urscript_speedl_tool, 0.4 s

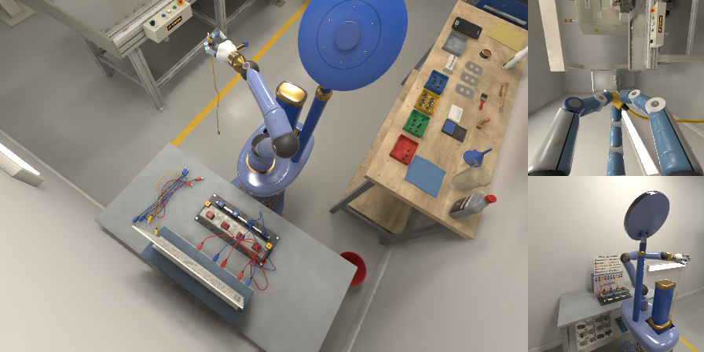R -163 755 911, -65 14 75, -29 86 -41, 13, tips 0 -14 146, 13 7 147, -13 8 147. Base. Camera 1315, 7 92 38, 100 -7 0

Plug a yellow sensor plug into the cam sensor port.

speedl(in_tool([0.000, 0.000, 0.000, 0.00, 0.00, 0.00]), a=5)
rq_move(255)
set_thumb([0.000, 0.000, 0.000])
set_index([0.000, 0.000, 0.000])
set_middle([0.000, 0.000, 0.000])
set_base([0.000, 0.000, 0.000])
